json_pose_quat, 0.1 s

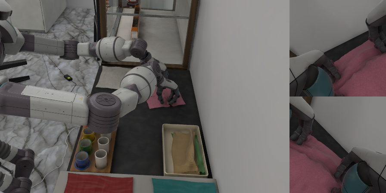R 912 62 20, 1 0 -100, 99 14 1, 25, tips 22 35 152, 30 80 154, 6 82 154. L 910 245 21, 1 0 -100, -100 1 -1, 40, tips 22 -27 153, 30 -90 155, 6 -87 154. Base. Camera 483 -1104 927, 21 79 -58, 97 -22 5
{"right": {"position": [0.912, 0.062, 0.020], "rotation": [0.003, 0.657, 0.754, 0.002], "gripper": 0.025, "thumb": [0.022, 0.035, 0.152], "index": [0.030, 0.080, 0.154], "middle": [0.006, 0.082, 0.154]}, "left": {"position": [0.910, 0.245, 0.021], "rotation": [0.001, -0.704, 0.710, -0.004], "gripper": 0.040, "thumb": [0.022, -0.027, 0.153], "index": [0.030, -0.090, 0.155], "middle": [0.006, -0.087, 0.154]}, "base": [0.000, 0.000, 0.000]}

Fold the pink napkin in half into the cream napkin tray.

{"right": {"position": [0.913, 0.062, 0.019], "gripper": 0.019, "thumb": [0.022, 0.038, 0.152], "index": [0.030, 0.077, 0.154], "middle": [0.006, 0.079, 0.153]}, "left": {"position": [0.908, 0.245, 0.017], "rotation": [-0.001, -0.704, 0.710, -0.002], "gripper": 0.030, "thumb": [0.022, -0.036, 0.153], "index": [0.030, -0.091, 0.154], "middle": [0.006, -0.082, 0.154]}}
